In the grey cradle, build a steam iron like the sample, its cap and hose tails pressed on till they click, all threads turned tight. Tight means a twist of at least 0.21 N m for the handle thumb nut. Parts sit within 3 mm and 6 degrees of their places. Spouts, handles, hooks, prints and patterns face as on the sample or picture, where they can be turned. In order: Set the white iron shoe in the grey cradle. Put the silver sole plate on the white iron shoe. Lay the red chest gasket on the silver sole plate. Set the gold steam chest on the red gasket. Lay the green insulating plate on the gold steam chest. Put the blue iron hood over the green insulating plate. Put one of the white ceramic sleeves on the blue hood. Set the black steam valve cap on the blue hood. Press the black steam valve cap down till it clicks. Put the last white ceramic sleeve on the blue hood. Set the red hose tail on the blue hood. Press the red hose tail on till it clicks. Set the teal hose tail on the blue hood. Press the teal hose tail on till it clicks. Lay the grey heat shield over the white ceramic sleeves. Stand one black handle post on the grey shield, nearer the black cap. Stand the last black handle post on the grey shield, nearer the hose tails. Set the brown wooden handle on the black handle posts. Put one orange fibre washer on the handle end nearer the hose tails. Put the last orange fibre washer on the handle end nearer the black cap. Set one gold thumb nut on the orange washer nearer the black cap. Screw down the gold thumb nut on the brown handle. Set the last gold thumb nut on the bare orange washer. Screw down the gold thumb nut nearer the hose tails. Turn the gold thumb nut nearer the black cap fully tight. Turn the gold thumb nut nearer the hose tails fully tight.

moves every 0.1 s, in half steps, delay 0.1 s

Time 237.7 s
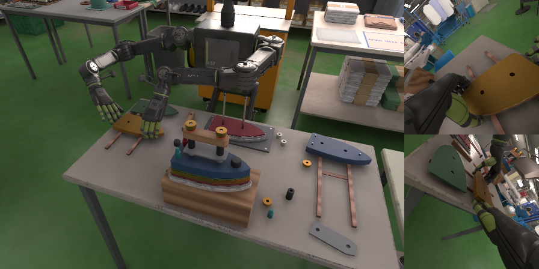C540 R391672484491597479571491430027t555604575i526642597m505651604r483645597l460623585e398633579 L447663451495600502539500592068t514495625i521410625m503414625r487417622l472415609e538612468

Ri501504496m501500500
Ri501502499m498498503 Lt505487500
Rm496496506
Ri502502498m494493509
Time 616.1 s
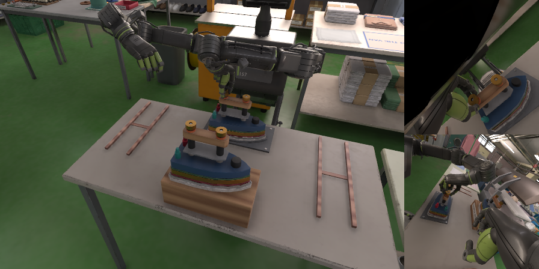C540 R455603457519598495576482438020t516522606i517571607m506544574r490541566l478539559e432595537 L518622456500600502454502411019t516471624i524438625m506436625r489457556l478458551e576587442

L500498504496456498500t500502500i500498500m500498500
L502498503497418499500t500504500i500496500m500496500e568486474
L505498501497400499500t499505500i499494500m500493500r500501502l500501501e588490467
L505498501499396498500t499504500m500495500r500500504l501502505e591510465
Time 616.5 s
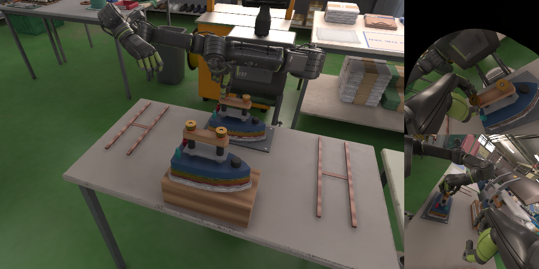C540 R455604458520598495576482438020t516522606i517571607m506544574r490541566l478539559e432595537 L517622457500600501483501401024t516474624i525435625m506434626r489457556l478458551e583586439

L504496502500394500500t499502500r500501504l500501504
L504496502498394501500t499500500r501503504l501502504
L504496502498394501500t500499500r501502504l501501504
L504498502498394501500r500501505l501501504e580440523
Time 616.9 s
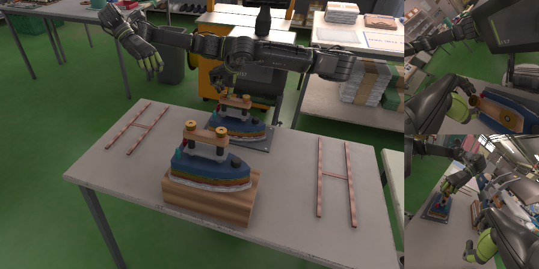C540 R455603457519598495576482438020t516522606i517571607m506544574r490541566l478539559e432595537 L518622456501600501557500418033t515478624i524430625m506430626r490459561l478460555e603585434

L504498502498398501500
L504498502498400501500e542400564
L501498502500402500500l500500501
L501498502501404502500e493378611
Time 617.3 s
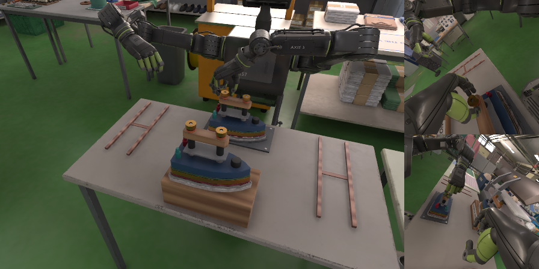C540 R455603457519598495576482438020t516522606i517571607m506544574r490541566l478539559e432595537 L518622457501600500598499481032t515477624i524429625m506429626r490460565l479461559e617568442

L501498502499404503500
L503496501498400501500
L503498501500398500500e433434620
L504498500500396500500e433472567
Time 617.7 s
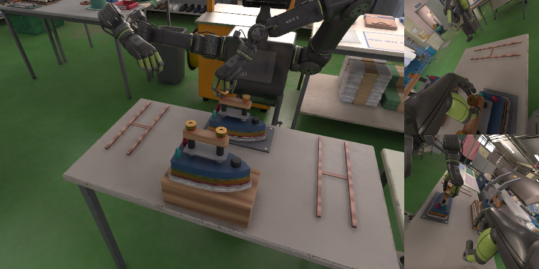C540 R455603458519598495576482438020t516522606i517571607m506544574r490541566l478539559e432595537 L518622457500600500586500550032t515477624i524429625m506429626r490460566l479461560e611544469

L502498496498394501500e430500523
L501498497498394501500e423518494
L500498500500396500500e415532473
L500498500500396500500e414546460
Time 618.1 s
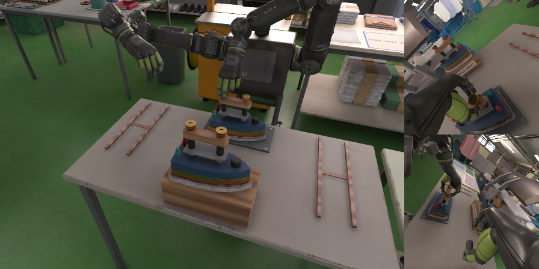C540 R455603458519598495576482438020t516522606i517571607m506544574r490541566l478539559e432595537 L518622456500600500526500597032t515477624i524429625m506429626r490460566l479461560e597542477

L501500502500394500500e413560451
L501500502502394499500e417572445
L503500501502396499500e425580442
L503500501502396499500e434578455
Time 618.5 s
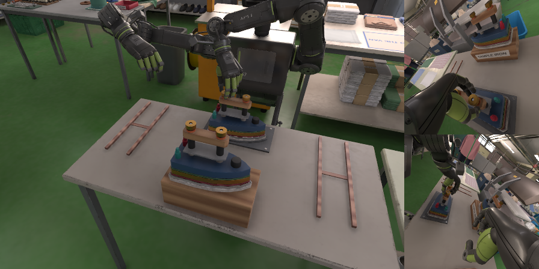C540 R455603458519598495576482438020t516522606i517571607m506544574r490541566l478539559e432595537 L518622457500600500451500587032t515477624i524429625m506429626r490460566l479461560e579553467

L503500501502424499500
L504500502502464499500
hold
L504498502500500500500
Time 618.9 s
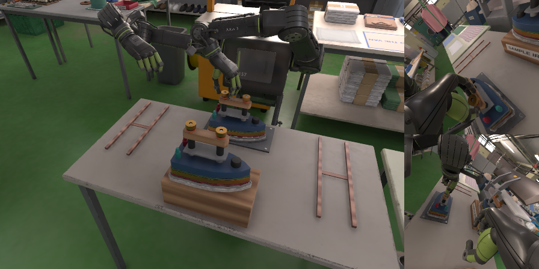C540 R455604457519598495576482438020t516522606i517571607m506544574r490541566l478539559e432595537 L518622456501600500413500549032t515477624i524429625m506429626r490460566l479461560e570564462

Li500502500m500502500
Lt500496500i500505500m500506500
Li500505500
Lt500496500i500506500m500506500
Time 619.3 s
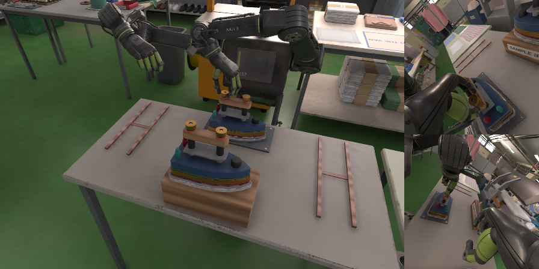C540 R455603458519598495576482438020t516522606i517571607m506544574r490541566l478539559e432595537 L518622457501600500413501549029t515476624i524431626m506432626r490460566l479461560e570564462

Lt500496500i500506500m500506500
L504498502500502500500t500501500i500506500m500501499
Lt500497499i499502499m500503498
L501500502501528502500t500489497i499504498m500505497r500500498l500499498
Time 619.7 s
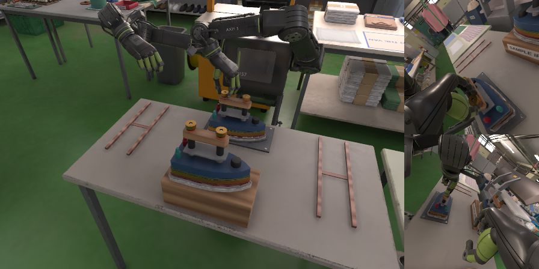C540 R455603457519598495576482438020t516522606i517571607m506544574r490541566l478539559e432595537 L518622456501600500413501549022t516474625i524437626m506436626r490460566l479461560e570564462

L501500502501568502500t501483495i499506497m500508497r500500497l501500497
L503498501500596500500t500488497i499506498m500506498l501499497
L503498501500604500500t500488497i499507498m500507498r500500497l501499497e559484475
L503498501500604500500t500486496m499508497r500500497
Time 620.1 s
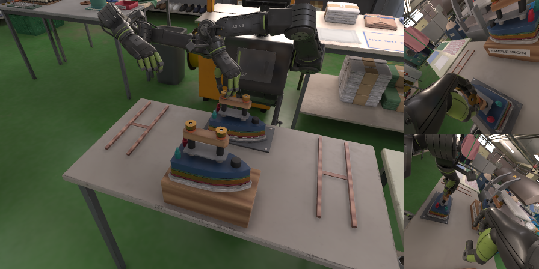C540 R455603458519598495576482438020t516522606i517571607m506544574r490541566l478539559e432595537 L518623457501600500442500581019t516471624i524437625m506437625r490460563l479461557e577562459

L503498501500604500500t500484496i499508498l500500498
L501498502501602502500t500483495m500509497r500500497l500500498
L502498503503604501500l500500498e581530448
L502498503502604499500m500509497r500499497l500499498
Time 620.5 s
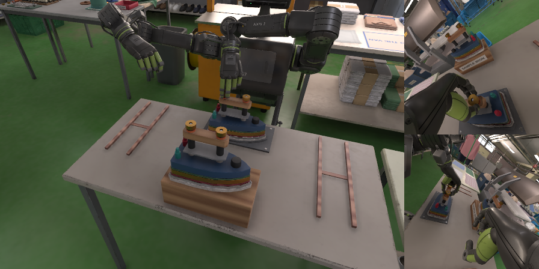C540 R455603458519598495576482438020t516522606i517571607m506544574r490541566l478539559e432595537 L518622457500600500516500599019t516471624i524438625m506437625r490460560l479460554e592563449

L502498503500604500500
L502498503500604500500
L502498503502604499500i498508497r500499499l500499499e555572456
L502498503502604499500
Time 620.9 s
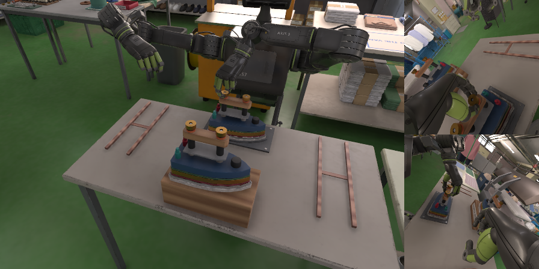C540 R455603457519598495576482438020t516522606i517571607m506544574r490541566l478539559e432595537 L518622457500600500581500559019t515471624i524438625m506437625r490459557l478459552e609574438

L502498503500602500500
L501498502500602500500r500499499l500500499e490596467
L501498502500604500500
L503498501500604500500
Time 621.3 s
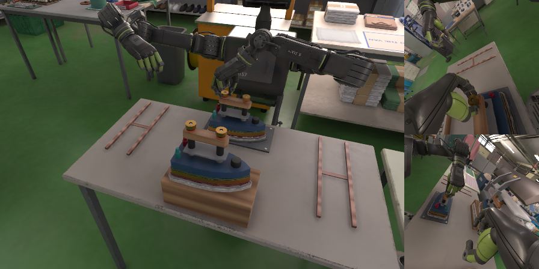C540 R455603457519598495576482438020t516522606i517571607m506544574r490541566l478539559e432595537 L518622457501600500599499488019t515472624i523438625m506437625r490458557l478458551e613592431

L501498502500604500500
L501498502502606499500e418524506
L501498502502608499500
L501498502499608498500e407492524
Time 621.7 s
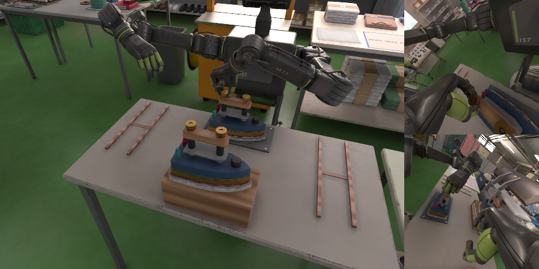C540 R455603457519598495576482438020t516522606i517571607m506544574r490541566l478539559e432595537 L518622456500600501563501422019t516472624i523438625m506438625r490458556l478458551e600603429

L501498502499606498500e412464533
L501498502499596498500e427444538
L501498502499582498500e442444539
L501498502497572499500t497482494m500507497e447442540
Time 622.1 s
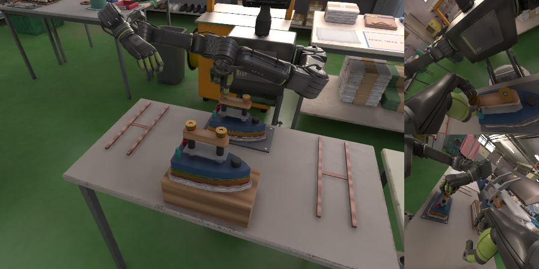C540 R455603457519598495576482438020t516522606i517571607m506544574r490541566l478539559e432595537 L518622457500600502492502400019t517472624i523438625m506438625r490458556l478458551e583598435

L501498502497556499500e462440538
L501498502499530498500
hold
hold
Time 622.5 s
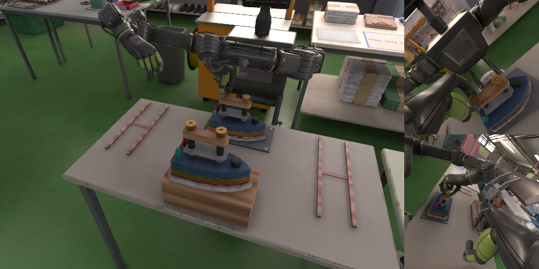C540 R455603458519598495576482438020t516522606i517571607m506544574r490541566l478539559e432595537 L518623457500600502454502411019t517471624i524437625m506438625r490458556l478458551e576588441

Le500488507
L502498503e499476510
Lt496483495i499508498e501468513
Le498464517
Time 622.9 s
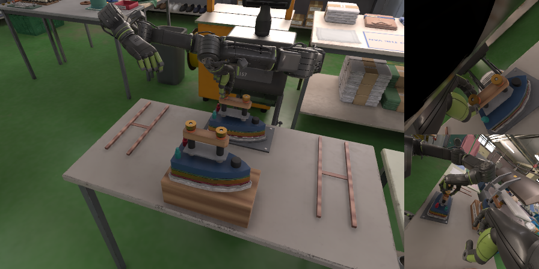C540 R455603457519598495576482438020t516522606i517571607m506544574r490541566l478539559e432595537 L518623457500600502454502411019t517471624i524437625m506437625r490458556l478458551e576586442

Le498464520
Lt498490497i499505498m500505498e497472518
L502498503t500498500i500501500m500501500
L502498503497484499500t501501500i500498500m500498500e510508489
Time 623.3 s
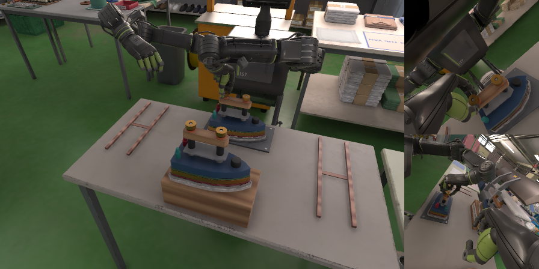C540 R455603457519598495576482438020t516522606i517571607m506544574r490541566l478539559e432595537 L518623457500600502453502411019t516472624i524438625m506437625r490458556l478458551e576579445

L502498503497444499500t500503500i500496500m500496500e543528463
L504498500496410498500t499504500i500495500m500495500e571532451
L506498499497396499500e588530453
L505498501497394499500t500501500i500497500m500496500r500501502l500501501e591526461
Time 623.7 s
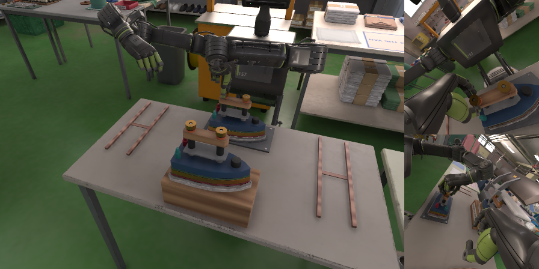C540 R455604458520598495576482437020t516522606i517571607m506544574r490541566l478539559e432595537 L517623457500600501488501401027t517476624i524434625m507434625r490458556l478458551e584583439

L505498501500394500500t499500500r500503503
L503496501498394501500i499498500r500502506l501502505
L503496501497394499500l501501504e587448514
L504498502498396501500r500500503l501502504e575426533
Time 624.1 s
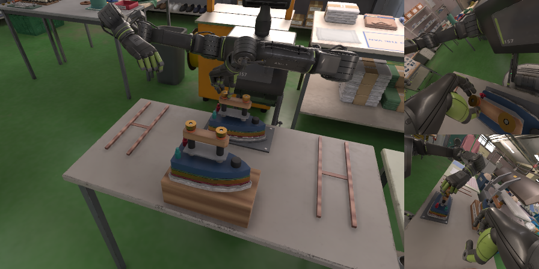C540 R455603457519598495576482438020t516522606i517571607m506544574r490541566l478539559e432595537 L518622457500600501562500422032t516477624i524431625m507430625r490460559l478460553e605584434

L504498502498398501500r500500502l501500504
L503498501500400500500r500500502l500500504e534394570
L503498501501402502500r500500502
L503498501498404501500r500500502e486378622
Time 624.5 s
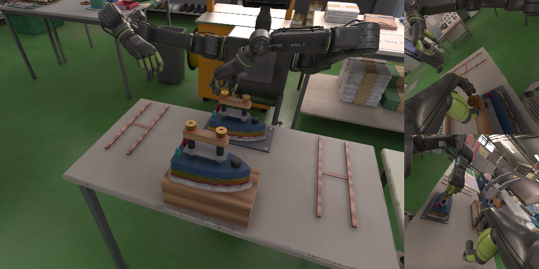C540 R455603458519598495576482438020t516522606i517571607m506544574r490541566l478539559e432595537 L518622457501600500599499486032t516477624i523430625m507430625r490460563l479461558e617566444

L502498503498402501500r500500502
L503498501500400500500
L503498498500398500500e431446612
L503498498498396501500e433480560
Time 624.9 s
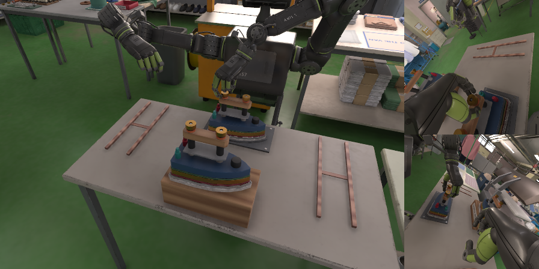C540 R455603458520598495576482438020t516522606i517571607m506544574r490541566l478539559e432595537 L518622457501600501584499555032t516477624i523430625m507430625r490460566l478461559e609543472

L501498497498394501500e428504516
L501498497498394501500e421520488
L500498500500394500500e417534470
L500498500500394500500e415548454
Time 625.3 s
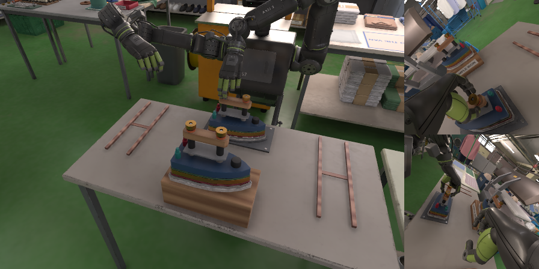C540 R455603458519598495576482438020t516522606i517571607m506544574r490541566l478539559e432595537 L518622456500600500521500598032t516477624i523430625m507430625r490460566l478461559e595542479

L501500502500396500500e418560446
L503500501500396500500e422572441
L503500501500396500500e428582440
L503500501502400499500e438580450
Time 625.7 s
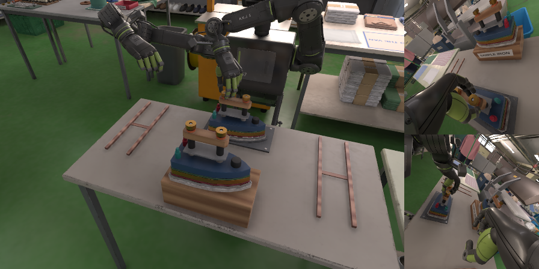C540 R455603458519598495576482438020t516522606i517571607m506544574r490541566l478539559e432595537 L518622457500600499446500584032t516477624i523430625m507430625r490460566l478461559e578553468

L503500501502434499500
hold
L504498502500496500500
hold
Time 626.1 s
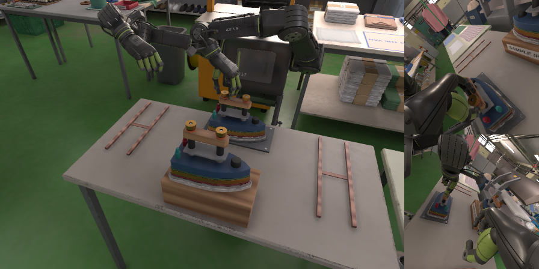C540 R455604457519598495576482438020t516522606i517571607m506544574r490541566l478539559e432595537 L518623456501600500413500549032t516477624i523430625m507430625r490460566l478461559e570563462

Lt499495500i500504500m500505500
hold
Lt500495500i500505500m500505500
L504498502500502500500t500498500i500505500m500505500
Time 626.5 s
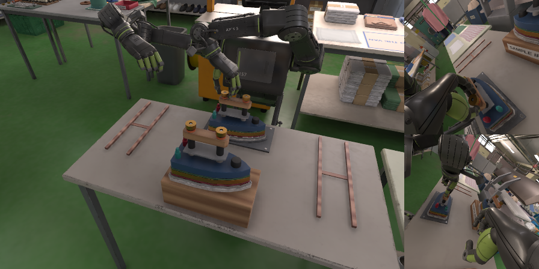C540 R455603458519598495576482438020t516522606i517571607m506544574r490541566l478539559e432595537 L518623457501600500413500549026t515474624i523433625m507433625r490460566l478461559e570564462

L504498502t500501500i500505500m500505500
Lt500499500i501500500m500501500
L503498501500506500500t500491498i500502499m500503498r500500499l501500499
L501498502501540502500t501483496i499505498m499505497r500500497l501500497
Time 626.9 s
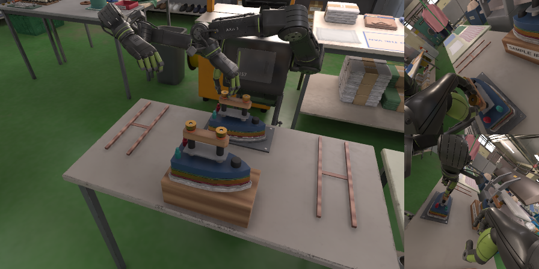C540 R455603457519598495576482438020t516522606i517571607m506544574r490541566l478539559e432595537 L518623457501600500413501550023t515474625i524436626m507436626r490460566l478461559e570563462

L503498501501578502500t501480494i498508497m499508496
L504498500500600500500i499509497r500500497
L504498500500604500500m500509496r500500497l500500498
L503498501500604500500m500509497l501500498
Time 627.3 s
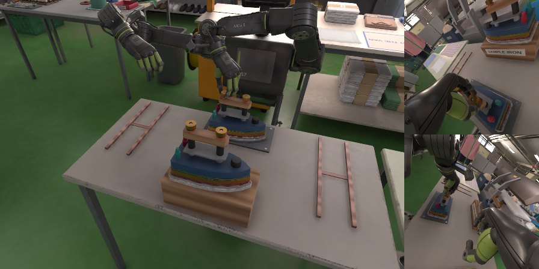C540 R455603458520598495576482438020t516522606i517571607m506544574r490541566l478539559e432595537 L518623457500600500447500585019t516471624i523436625m506436625r490460563l479461557e578561459

L503498501500604500500r500500497l501499498e574506457
L503498501500604500500r500500497l500499498
L503498501502604499500
L503498501503604501500r500499498l500500498e582548445
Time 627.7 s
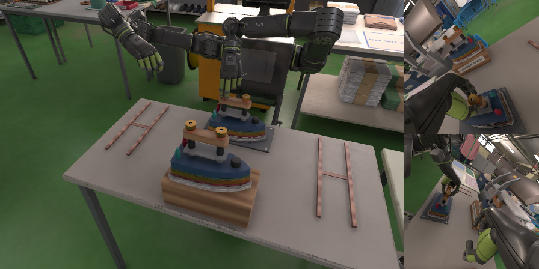C540 R455603458519598495576482438020t516522606i517571607m506544574r490541566l478539559e432595537 L518623457500600500522500598019t516471624i524437625m506436625r491460559l479460554e594563449

L501498502503604501500
L501498502500604500500r499499498l500499498
L501498502500604500500
L501498502500602500500
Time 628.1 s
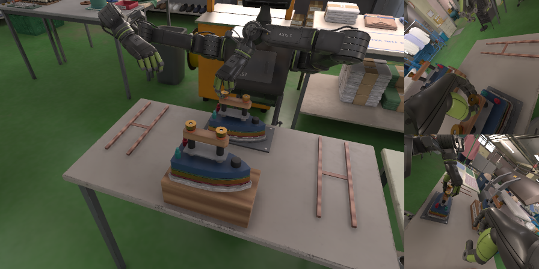C540 R455603457519598495576482438020t516522606i517571607m506544574r490541566l478539559e432595537 L518622457501600501584499554019t515471624i524437625m506436625r490459557l479460552e610576437

L501498502500602500500t500482494r500498499e506588466
Re501494506 L501498502500602500500
L501498502502604499500e458578480
L501498502502606499500
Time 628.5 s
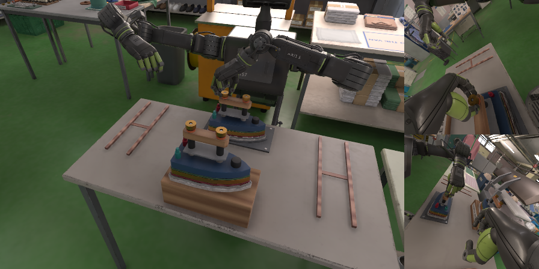C540 R455604457519598495576482437020t516522606i517571607m506544574r490541566l478539559e432595538 L518622456500600500598500482019t515472624i524438625m506437625r490458556l478459551e612593430

L501498502502606499500
L501498502500606500500e422518509
L502498503500606500500
L502498503499606498500e411480526
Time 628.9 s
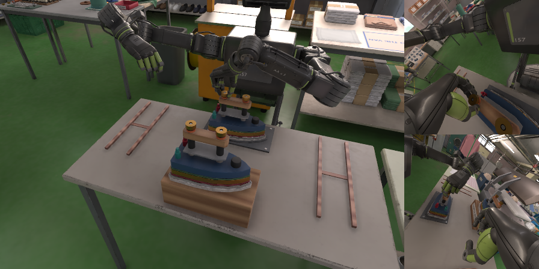C540 R455603457519598495576482438020t516522606i517571607m506544574r490541566l478539559e432595538 L518622456500600501558501418019t516472624i524437625m506437625r490457556l478459551e598604429

L502498503499606498500e414458534
L505498504499596498500t497483495i498508498m500505498e427444538
L506498503499582498500t497483495i498509498e442444539
L505498501499572498500t497482494m500505498e454436543
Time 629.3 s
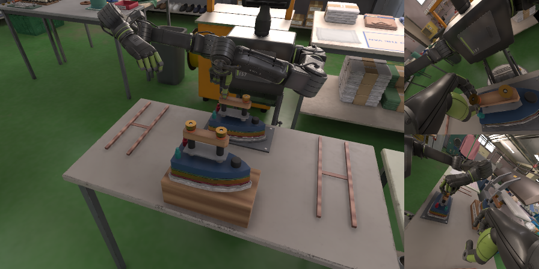C540 R455603458519598495576482438020t516522606i517571607m506544574r490541566l478539559e432594538 L517623457500600501487501401018t517471624i524436625m506439624r490457556l478459551e582597436

L505498501499548498500i499510497e469448534
L504498500500520500500
hold
hold
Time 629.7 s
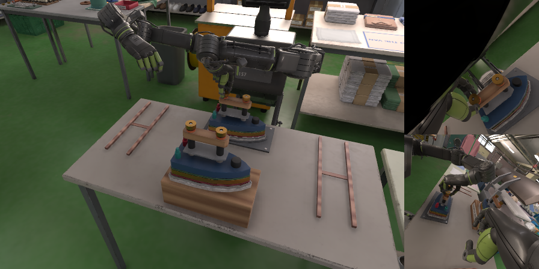C540 R455603458519598495576482438020t516522606i517571607m506544574r490541566l478539559e432594538 L517623457500600501454501411018t517471624i523435625m506439624r490457556l478459551e575587442

L505496501t496485495i499509497m500504498
L505496501497492499500t498494498i500504499m500502499
L505498501498454501500t500501500i500499500m500499500e535492484
L504498502498414501500t500503500i500497500m500497500
